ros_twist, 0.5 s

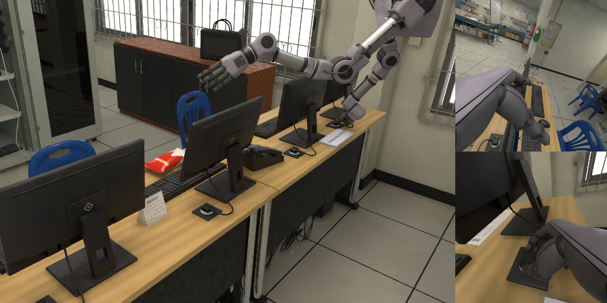R 79 -509 32, 60 -42 -68, -59 -80 -2, 29, tips 12 21 124, 22 64 126, 5 65 125, -12 43 56, -28 40 51. L 749 390 510, 78 -22 -59, -28 -96 -1, 96, tips 15 12 123, 26 -105 124, 5 -106 125, -16 -106 122, -40 -102 103. Base. Camera 609 1799 894, 4 -90 -43, -100 -6 4

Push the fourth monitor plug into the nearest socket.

right_twist: {linear: {x: 0.000, y: 0.000, z: 0.000}, angular: {x: 0.00, y: 0.01, z: 0.01}}
right_gripper: {position: 0.084}
right_thumb: {thumb_x: -0.013, thumb_y: -0.171, thumb_z: 0.066}
right_index: {index_x: 0.013, index_y: 0.131, index_z: 0.026}
right_middle: {middle_x: 0.000, middle_y: 0.123, middle_z: 0.030}
right_ring: {ring_x: 0.000, ring_y: -0.006, ring_z: 0.021}
right_little: {little_x: 0.000, little_y: -0.005, little_z: 0.016}
left_twist: {linear: {x: 0.000, y: 0.000, z: 0.000}, angular: {x: 0.00, y: 0.00, z: 0.00}}
left_gripper: {position: 0.096}
left_thumb: {thumb_x: 0.000, thumb_y: 0.000, thumb_z: 0.000}
left_index: {index_x: 0.000, index_y: 0.000, index_z: 0.000}
left_middle: {middle_x: 0.000, middle_y: 0.000, middle_z: 0.000}
left_ring: {ring_x: 0.000, ring_y: 0.000, ring_z: 0.000}
left_little: {little_x: 0.000, little_y: 0.000, little_z: 0.000}
cmd_vel: {linear: {x: 0.000, y: 0.000}, angular: {z: 0.000}}
